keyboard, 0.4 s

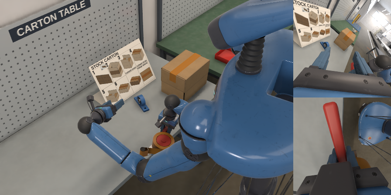R 70 1232 1059, -12 99 4, 86 12 -49, 26. L -175 1019 1062, 46 25 85, 85 -41 -34, 65. Base. Camera 1348, -2 68 73, 100 2 0

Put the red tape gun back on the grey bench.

R> a26 f10 w18 l2 x26
